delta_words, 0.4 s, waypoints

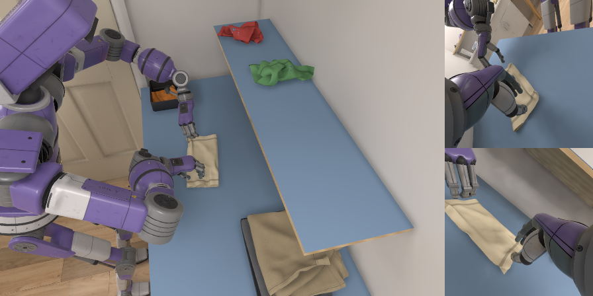R -134 879 621, 28 96 9, 89 -29 34, 27, tips 15 26 124, 21 67 125, 4 68 125, -13 68 121. L -152 885 845, 30 95 -4, 13 0 99, 29, tips 15 -25 124, 21 -69 125, 4 -69 125, -13 -69 122. Base. Camera 1700, -2 76 65, 100 3 0

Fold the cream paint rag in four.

R right 19 up 17 away 43 tipnear 6 ccw 21 tipleft 4 open 1t500500500i500501500m500500500r500500500 L left 3 down 3 near 1 tipnear 1 ccw 8 tipleft 1 open 1t500501500i500499500m500499500r500499500 B500500500
